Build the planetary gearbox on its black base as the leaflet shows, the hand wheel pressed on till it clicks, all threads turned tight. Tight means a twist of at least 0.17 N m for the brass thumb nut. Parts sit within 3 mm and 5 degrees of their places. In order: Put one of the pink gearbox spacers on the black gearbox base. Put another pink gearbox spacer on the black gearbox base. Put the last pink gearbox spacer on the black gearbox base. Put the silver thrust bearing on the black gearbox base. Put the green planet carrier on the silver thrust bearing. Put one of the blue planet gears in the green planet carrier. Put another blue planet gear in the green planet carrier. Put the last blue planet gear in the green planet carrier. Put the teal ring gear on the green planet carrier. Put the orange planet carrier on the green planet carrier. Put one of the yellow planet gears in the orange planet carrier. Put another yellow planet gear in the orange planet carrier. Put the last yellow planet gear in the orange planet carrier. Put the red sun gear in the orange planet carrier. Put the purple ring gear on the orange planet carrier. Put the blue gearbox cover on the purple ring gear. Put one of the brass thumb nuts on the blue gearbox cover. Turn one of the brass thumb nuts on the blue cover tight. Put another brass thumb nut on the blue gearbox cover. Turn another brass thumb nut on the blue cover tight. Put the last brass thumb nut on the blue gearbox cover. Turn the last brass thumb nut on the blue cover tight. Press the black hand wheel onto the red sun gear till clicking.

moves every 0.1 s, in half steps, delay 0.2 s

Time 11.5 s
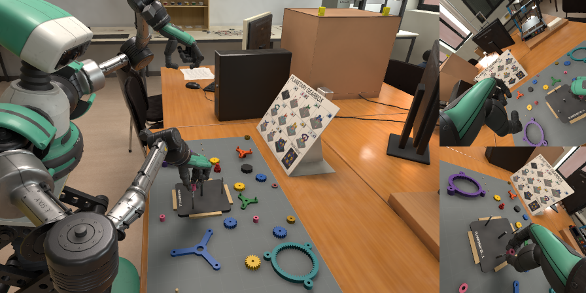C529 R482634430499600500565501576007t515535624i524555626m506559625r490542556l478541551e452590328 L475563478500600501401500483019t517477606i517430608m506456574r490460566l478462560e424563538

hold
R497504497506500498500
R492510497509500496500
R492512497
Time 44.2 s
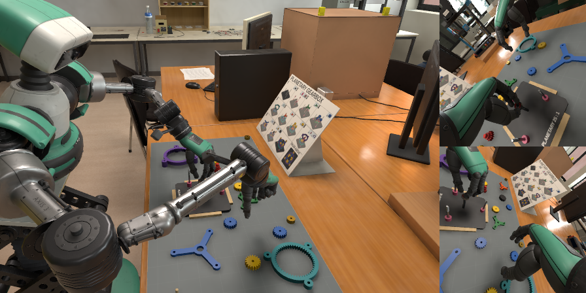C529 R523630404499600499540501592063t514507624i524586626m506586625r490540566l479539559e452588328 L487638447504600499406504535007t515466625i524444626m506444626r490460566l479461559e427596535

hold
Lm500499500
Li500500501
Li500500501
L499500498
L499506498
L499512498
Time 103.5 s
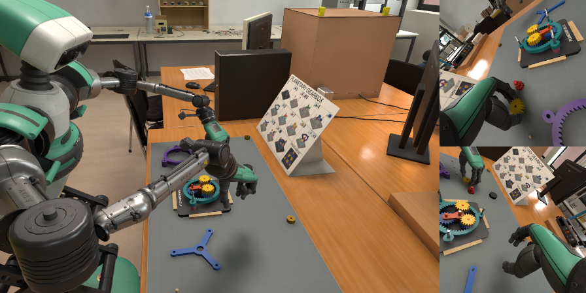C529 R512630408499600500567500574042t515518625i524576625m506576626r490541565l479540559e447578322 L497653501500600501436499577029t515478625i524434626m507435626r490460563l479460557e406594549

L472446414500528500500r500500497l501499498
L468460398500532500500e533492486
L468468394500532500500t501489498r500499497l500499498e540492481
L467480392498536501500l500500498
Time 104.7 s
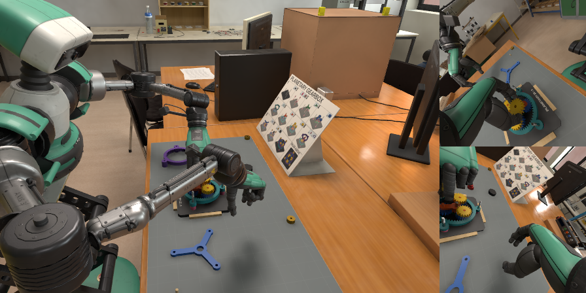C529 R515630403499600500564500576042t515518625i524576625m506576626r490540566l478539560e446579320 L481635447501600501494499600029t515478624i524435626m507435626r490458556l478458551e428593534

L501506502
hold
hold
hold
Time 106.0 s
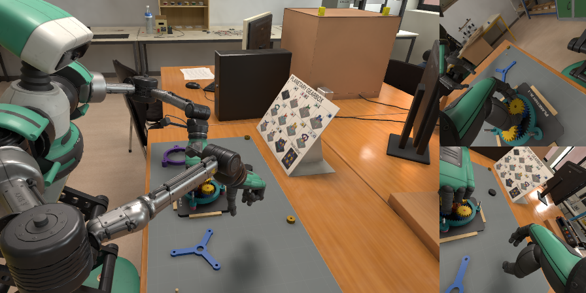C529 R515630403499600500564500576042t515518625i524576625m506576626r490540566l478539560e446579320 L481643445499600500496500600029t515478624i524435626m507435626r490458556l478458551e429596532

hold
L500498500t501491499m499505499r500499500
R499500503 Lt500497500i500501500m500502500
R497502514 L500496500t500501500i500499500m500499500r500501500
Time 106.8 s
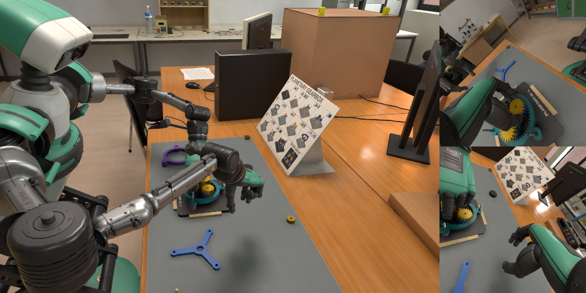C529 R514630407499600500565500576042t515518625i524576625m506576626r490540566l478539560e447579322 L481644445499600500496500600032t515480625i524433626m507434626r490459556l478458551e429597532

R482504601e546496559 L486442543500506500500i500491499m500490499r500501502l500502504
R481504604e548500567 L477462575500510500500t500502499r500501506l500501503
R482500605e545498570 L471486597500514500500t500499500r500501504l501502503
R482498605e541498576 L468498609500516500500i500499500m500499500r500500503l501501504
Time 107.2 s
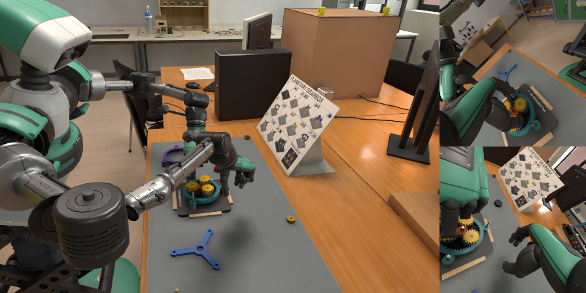C529 R511632427499600500564501576042t515518625i524576625m506576626r490540566l478539560e456578332 L479634451500600500499500600045t515485625i524425625m507425626r490459558l478460554e427593535

R479498604e536498580 L464502611500516500500t500499500r500500502l501501504
R481498604e531498584 L465508608501514502500r500500502l500499503
R480500602e527500590 L465520608501514502500r500500502l500500502
R481500604e522500593 L469530606501514502500r500500502
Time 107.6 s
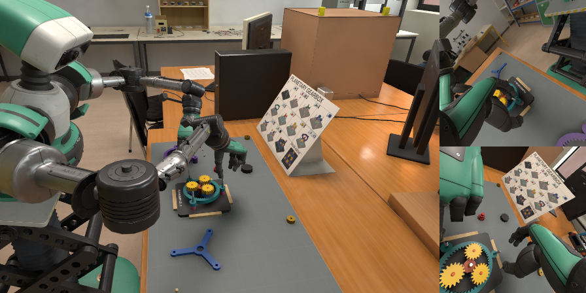C529 R507632449499600500565501576042t515518625i524576625m506576626r490540566l478539560e464578348 L472633473501600500509500600046t515483625i524423625m507423625r490460563l479461558e413591546

R481502604e516502593 L470536604503514501500r500500502
R482512601e509506594 L470538598503514501500
R482524592 L472536588500512500500
R485546573 L481532562500508500500
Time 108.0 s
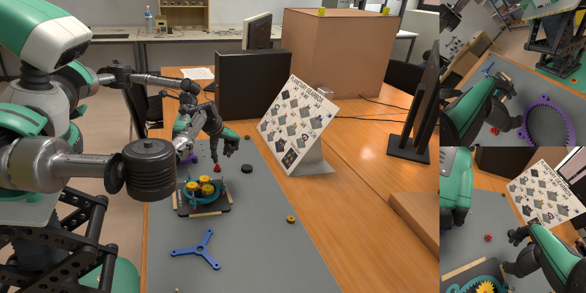C529 R503633471499600499565501576042t515518625i524576625m506576626r490540566l478539560e469578367 L466639495500600501519499598046t515483624i524423625m507423625r490460565l478461560e400590552

R489562552 L490526537501506502500
R495558528 L495514515
R500542511
R501522502
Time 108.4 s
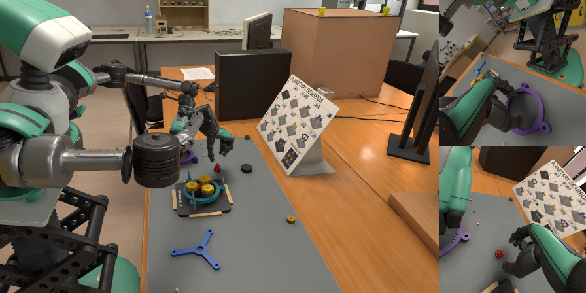C529 R500643485499600499565501576042t515518625i524576625m506576626r490540566l478539560e469583383 L462646507499600500525500597046t515483624i524423625m507423625r490460566l478461560e393589554

hold
hold
hold
hold
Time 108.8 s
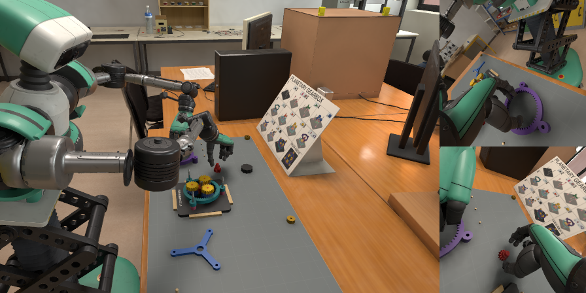C529 R501647486500600500564500576042t515518625i524576625m506576626r490540566l478539560e468586385 L462646507499600501525500597046t515483624i524423625m507423625r490460566l478461560e393589554

hold
R499498498
R499496498
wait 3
R500514500t500505500i500495500m500494499
R500526500498500501500
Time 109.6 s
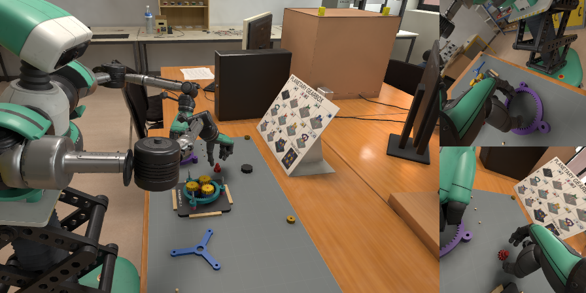C529 R500647486500600500564500576042t515518625i524576625m506576626r490540566l478539560e468586385 L462646507499600501525500597046t515483624i524423625m507423625r490460566l478461560e393589554

R500530500t500505500i500495500m500494500e499508507
R500526500t500504500i500495500m500495500e500504504
Rt500504500i500496500m500495500
R497504499t500505500i500496500m500495500
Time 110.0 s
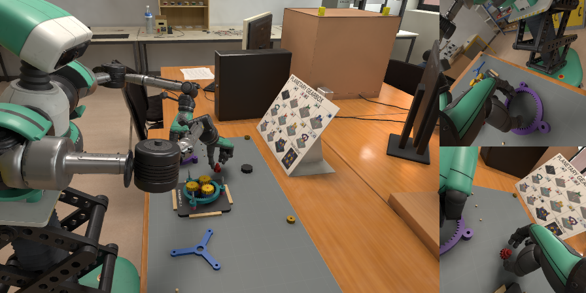C529 R501651486499600499564501576032t515523625i524571625m506570625r490540566l478539560e468587385 L462646507499600501525500597046t515483624i524423625m507423625r490460566l478461560e393589554

Rt500505500i500496500m500495500
Rt500505500i500496500m500495500
R500500500t499505500i500495500m500495500
Rt499505500i500495500m500495500
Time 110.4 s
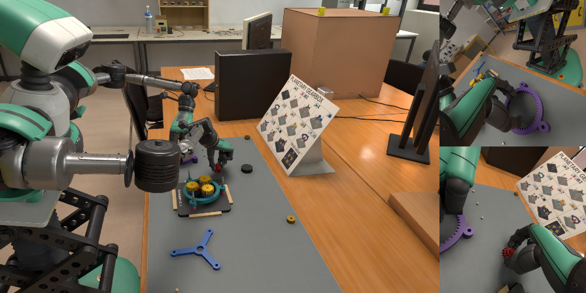C529 R500653486500600499564501576021t516528625i524566625m506564625r490540566l478539560e468588386 L462646507499600501525500597046t515483624i524423625m507423625r490460566l478461560e393590554

Rt500505500i500495500m500495500
Rt500501500i500495500m500499500
Rt500504499i499499500m500498499
R500498500t501509497i499498499m500497498r500500498l501501498
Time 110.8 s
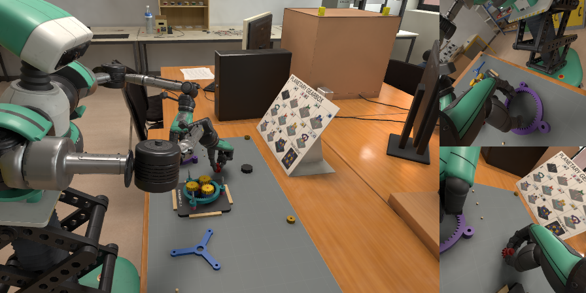C529 R501653486500600499564501576012t515532625i524560626m506559626r490540566l478539560e468588386 L462646507499600501525500597046t515483624i524423625m507423625r490460566l478461560e393590554

R500486500t501514496i499496498m499495498r500500497
R499468498t501513496i499494498m499495498r500500497l501500497
R496444486i499493498m500494498r500500497l501500497
R490426472502500499500r500500497
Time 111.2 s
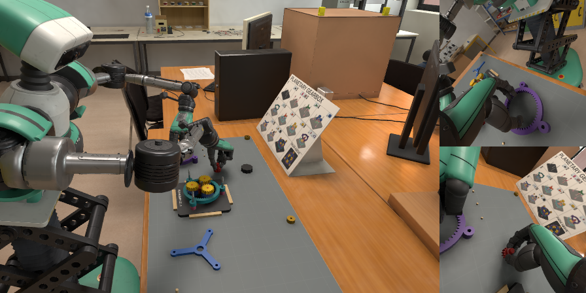C529 R501652486499600499564501576010t515534624i524560626m506558625r490540564l479539558e468587386 L462646507499600501525500597046t515483624i524423625m507423625r490460566l478461560e393590554

R486422452502502499500m500494497r500500497l500500498
R480428437500502500500r500500497l500500498e504458431
R475446421498502501500e498464418
R471468410498502501500r500501497l500501498e492478408
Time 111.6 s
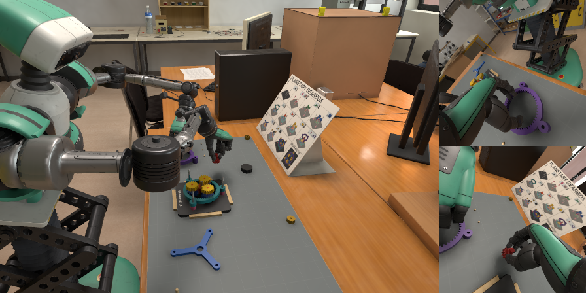C529 R499639480500600500565500576009t515535624i524560626m507558626r490540561l479539555e469582378 L462646507499600501525500597046t515483624i524423625m507423625r490460566l478461560e393590554

R470486402499504503500e484490407
R470496402e478496407
R470504408498502501500m500495498r500501499l500501498e473498411
R473510420498502501500
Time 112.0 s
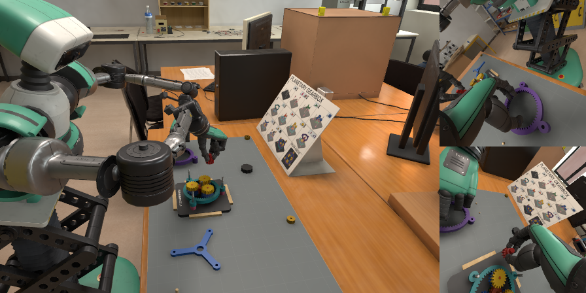C529 R493631463500600500567500575009t515535624i524560626m506557625r490540558l478540553e468576360 L462646507499600500525500597046t515483624i524423625m507423625r490460566l478461560e393590554

R483520449
R493528477r499501499l500501500
R498520494
hold
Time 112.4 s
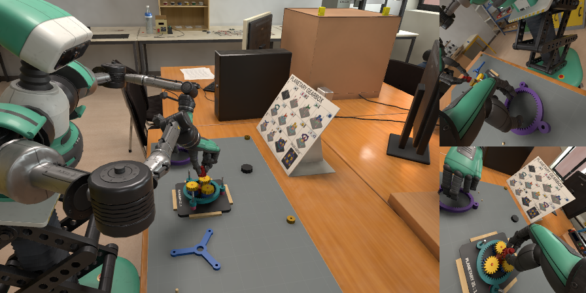C529 R488632447500600500568500574009t515535624i524560626m507558625r490541557l478541551e463577344 L462646507499600501525500597046t515483624i524423625m507423625r490460566l478461560e393589554

hold
R499500498
hold
R500500500
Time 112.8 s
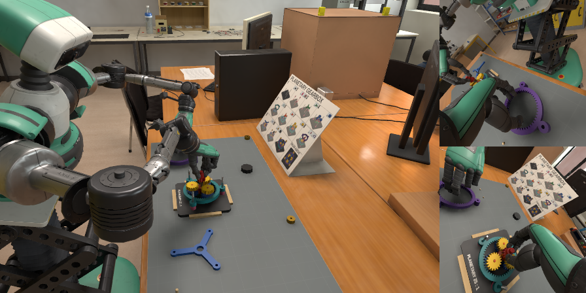C529 R488635446500600499568501574009t515535624i524560626m507558625r490542556l478542551e463578344 L462646507499600501525500597046t515483624i524423625m507423625r490460566l478461560e393589554

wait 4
R499500503
hold
R500500500
hold
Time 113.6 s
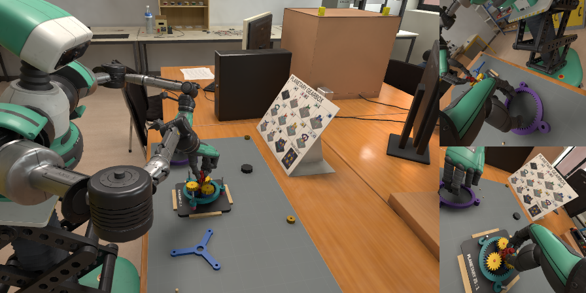C529 R488635446500600499568501574009t515535624i524560626m507558625r490542556l478542551e463578344 L462646507499600501525500597046t515483624i524423625m507423625r490460566l478461560e393589554

Lt500502500i500497500
Lt500514501i500483499m500491500r500500504l501500501
Lt499532497i499465493m499478498r498491529l501500515
Lt500543487i497461487m498461490r496456548l497479540
Lt498537482i497466483m498457483r493420535l490439539
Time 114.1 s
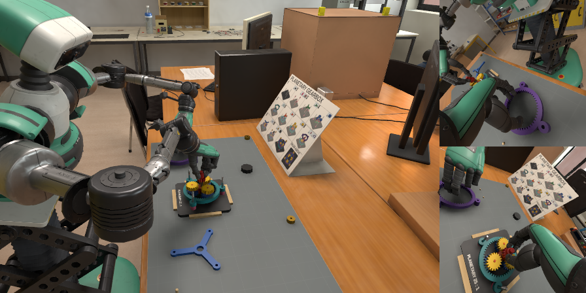C529 R488635446500600499568501574009t515535624i524560626m507558625r490542556l478542551e463578344 L462646507499600501525500597054t515487625i524417625m507421625r490460567l479461560e393589554

Lm498471486r499427510l490417506
Lt501509492r503453490l491438484
Lt502503497m499496497r503481491l499472480
Ll501492491
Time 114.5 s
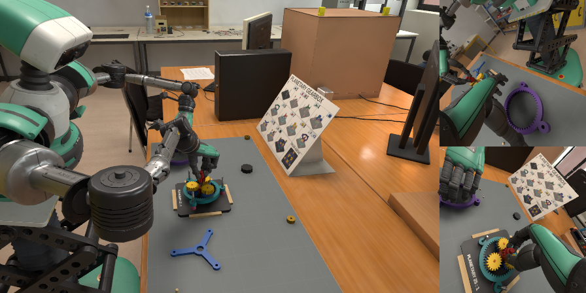C529 R488635446500600499568501574009t515535624i524560626m507558625r490542556l478542551e463578344 L462646507499600501525500597096t513533609i521373609m505374611r485389614l470403604e393589554

R499500498503502501500 Lt500496504i500504504m500504504r500502502l503501501
R498504496505504502500 L500498500t500498502i500501501m500501501
R498508496505504502500 Li500501501m500502501r500502502
R499510498 Lt500499500m500501500r500501501
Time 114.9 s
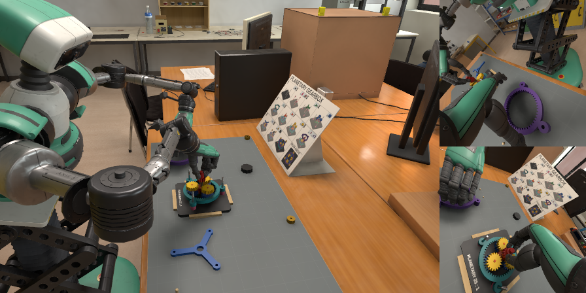C529 R488635446499600500568501573009t515535624i524560626m507558625r490542556l478542551e463578344 L462646507499600501525500597096t515535608i521371608m504371609r487371606l470377585e393589554

R500508500t500511497i498493497r500501500 Lt500496502i500502502m500502501
Lt500498502i500501501m500500501
Lt500498501m501500500
Lt500501501i500502502m500501502
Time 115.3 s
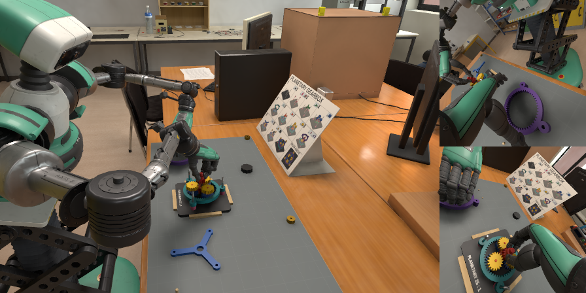C529 R488636446499600502569499572009t515534624i524559625m507557625r490542556l478542551e462580342 L462646507499600501525500597096t515533609i521373609m504373611r487374608l471379589e394589554

Lt500499500i500502501m500501500
Lt500496503i500503502m500502501
Lt500501500i500500501
R499498498 Li500499500m500500501
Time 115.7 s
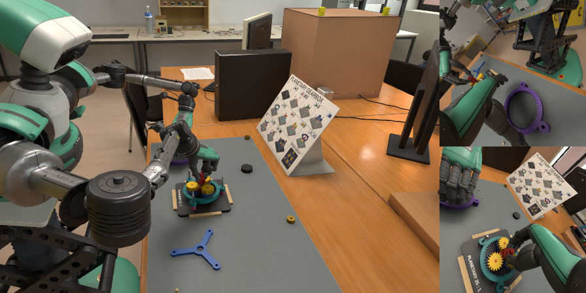C529 R488637446499600502569499572009t515534625i523559625m506557625r490543556l478542551e462580343 L462646507499600501525500597096t515531611i521375611m504374612r487374609l471379589e394589554

R498486501 Lt500502499
R498482501 Lt500501499
hold
R500496500
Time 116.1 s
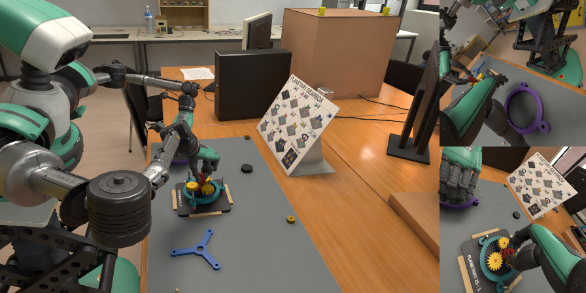C529 R488636446498600502569500572009t515534625i523559625m507557625r490543556l478542551e462580342 L462646507499600501525500597096t515532612i521375612m504374613r487374609l471379589e394589554

hold
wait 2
R498500501498496496500
R498502501495490493500
R496504502494488492500
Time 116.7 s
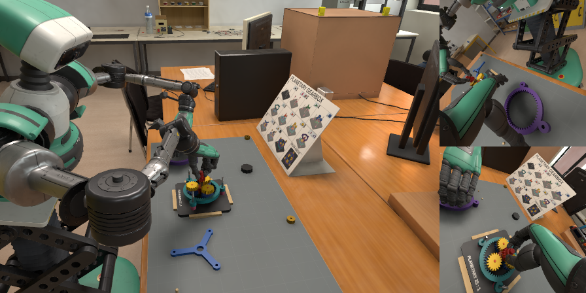C529 R487635446498600502569500572009t515534625i523559625m507557625r490543556l478542551e462579342 L462646507499600501525500597096t515532611i521375611m504374613r487374609l471379589e394589554

R496506502494490492500
R496508502495494493500
R500508500
hold
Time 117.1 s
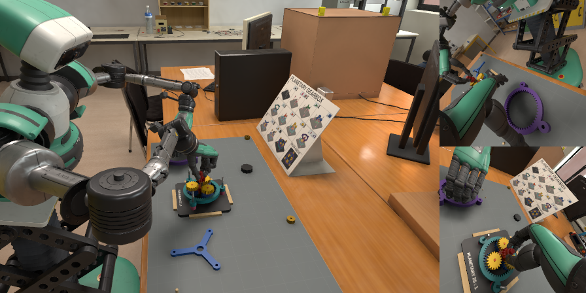C529 R487636446504600499564499577009t515534625i523559625m507557625r490543556l478542551e462579343 L462646507499600501525500597096t515532611i521375611m504374613r487374609l471379589e394589554

hold
R499502498
hold
hold
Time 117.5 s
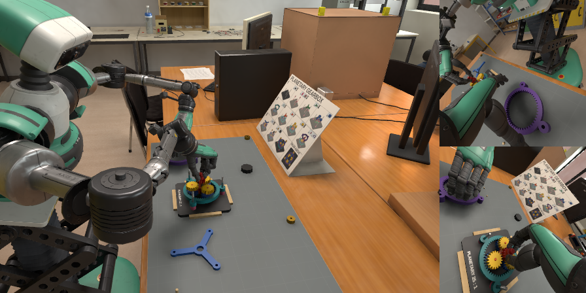C529 R487636446505600497563499578009t515534625i523559625m507557625r490543556l478542551e463579344 L462646507499600501525500597096t515532611i521375611m504374613r487374609l471379589e394589554

R500510500502498499500
R497516499503496497500e498502494
R497522497t500513496m500497499
R499526498
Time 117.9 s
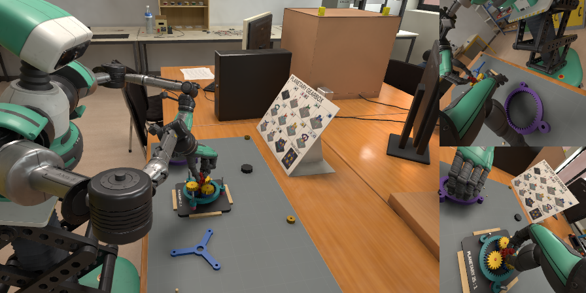C529 R487637446506600498563498578009t515534625i523559625m506557625r490543556l478542551e462579343 L462646507499600501525500597096t515532611i521375611m504374613r487374609l471379589e394589554

R499528498
Rt502514496i499496499m500496500
hold
hold
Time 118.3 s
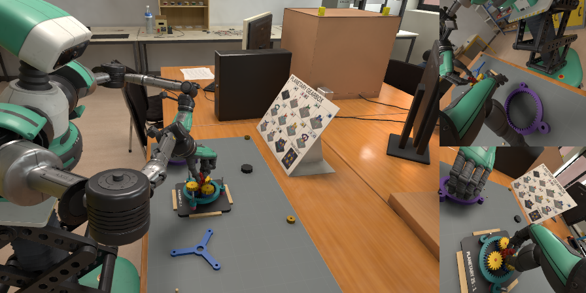C529 R487637446508600500561495579009t514533625i523558624m506556623r490543556l478542551e462579343 L461646507499600501525500597096t515532611i521375611m504374613r487374609l471379589e394589554

R498516496
R498508496
R499500498
R497492499
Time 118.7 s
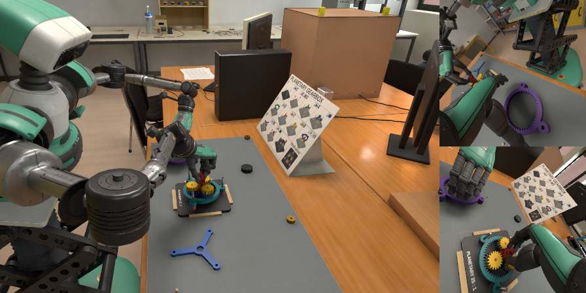C529 R487637446508600499561496579009t514533625i523559625m507556624r490543556l478542551e462579343 L461646507499600501525500597096t515532611i521375611m504374613r487374609l471379589e394590554

R497492499
Rt501512496i499493498m499494497
hold
hold
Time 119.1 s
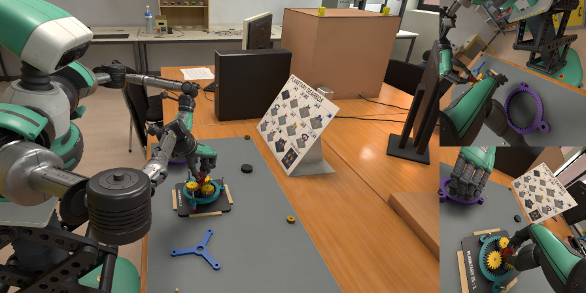C529 R487636446507600499562497579009t515534625i523560625m507557625r490543556l478542551e462579343 L462646507499600501525500597096t515532611i521375611m504374613r487374609l471379589e394590554

hold
R500502500501506502500
R502504499502514506500
R502508499505522507500
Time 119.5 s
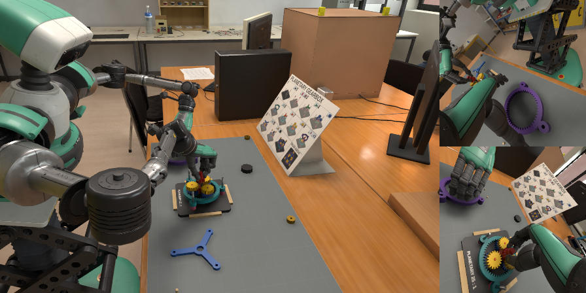C529 R487636446507600499562497578009t515534625i524559625m506556625r490543556l478542551e462578343 L462646507499600501525500597096t515532611i521375611m504374613r487374609l471379589e393589554

R502512499505526507500
R500518500504518505500
R498528501
R497528499
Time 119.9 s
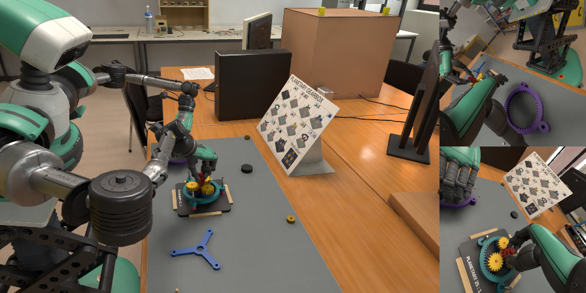C529 R487637446503600502573497568009t515533625i523559625m506555624r490543556l478542551e463580343 L462646507499600501525500597096t515532611i521375611m504374613r487374609l471379589e393589554

Ri499496499m500498501
hold
hold
hold
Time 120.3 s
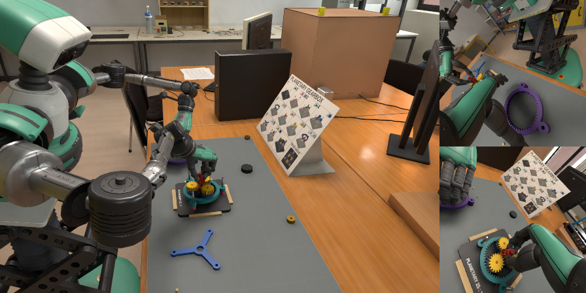C529 R487637446503600503574496567009t515532625i523558625m506554622r490543556l478542551e463581344 L461646507499600501525499597096t515532611i521375611m504374613r487374609l471379589e394589554

R499518498
R499508498e501494502
R499500498
R497492499
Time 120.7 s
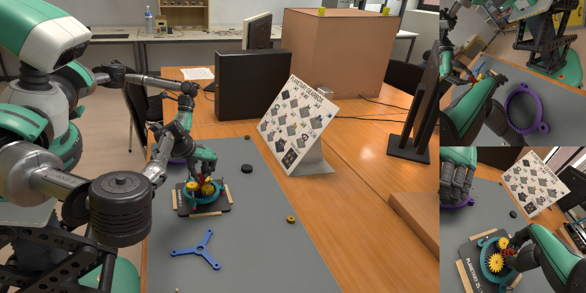C529 R487637446503600502574496567009t515532625i523558625m505554623r490543556l478542551e463581344 L461646507499600501525500597096t515532611i521375611m504374613r487374609l471379589e394590554

R497492499
Ri499494498m500495498
hold
hold
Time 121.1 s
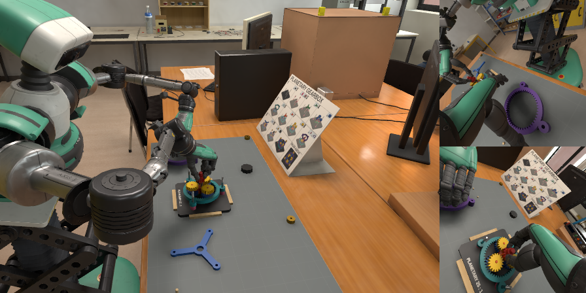C529 R487636446502600502574497567009t515534624i523560626m506556625r490543556l478542551e463579344 L462646507499600501525500597096t515532611i521375611m504374613r487374609l471379589e394590554

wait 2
R500502500498506501500
R502504499497514499500t501512497m500494497
R501508502496520500500
R500514500495520498500
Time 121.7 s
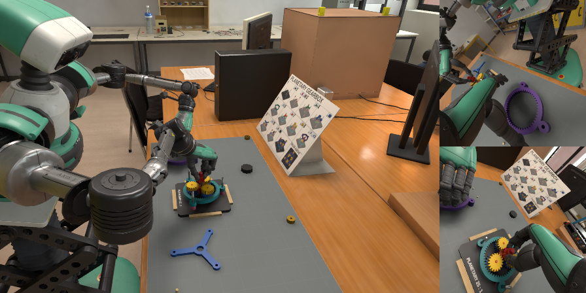C529 R487636446502600501575498566009t515534624i523559626m506556625r490543556l478542551e463579344 L462646507499600501525500597096t515532611i521375611m504374613r487374609l471379589e393589554

R500520500497514499500
R497528499
R499530498
Rt501515496m500498501
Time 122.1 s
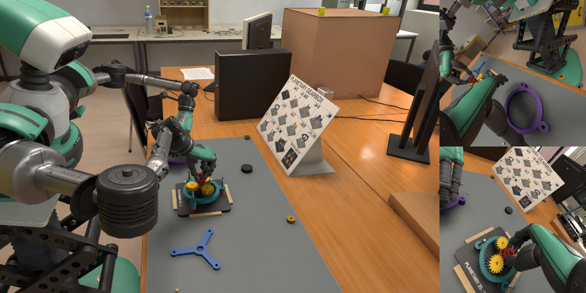C529 R488637446504600499583498556009t516533625i523559625m506554623r490543556l478542551e464580347 L462646507499600501525500597096t515532611i521375611m504374613r487374609l471379589e394589554

R498528496497500503500
R498528496
hold
hold
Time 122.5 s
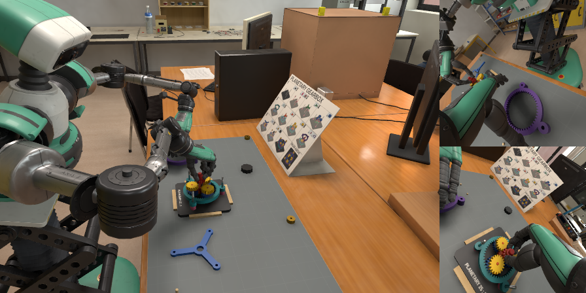C529 R488637446504600499583497555009t516531625i523558625m506553622r490543556l478542551e464580348 L461646507499600501525500597096t515532611i521375611m504374613r487374609l471379589e394589554

R499516498499500503500
R501506497 L503500501
R504500498499500509500
R506496500502500514500e499490498
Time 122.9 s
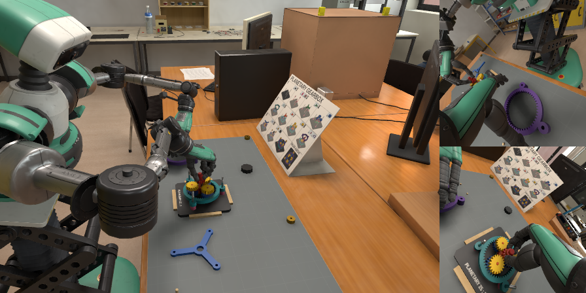C529 R488637446504600499583497555009t516532625i523558625m506553622r490543556l478542551e464580348 L461646507499600501525500597096t515532611i521375611m504374613r487374609l471379589e394590554

R508494499501500517500
R506494500500500515500t500512496m500496498
R503496501500498511500
hold
